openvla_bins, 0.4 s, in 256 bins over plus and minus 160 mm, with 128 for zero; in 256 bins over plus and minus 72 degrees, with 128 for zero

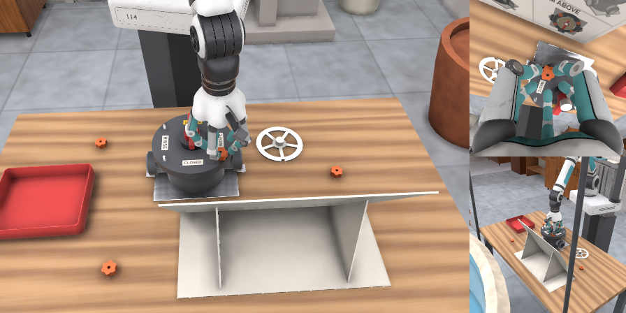R -30 -28 774, -1 65 76, -86 -40 33, 41, tips 0 -28 146, 26 -8 146, 17 23 146, -17 23 147, -27 -9 146. Camera 724, 1 -65 -76

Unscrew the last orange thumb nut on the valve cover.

128 140 141 128 130 130 47 128 134 128 123 130 128 125 123 128 132 123 128 133 130 128
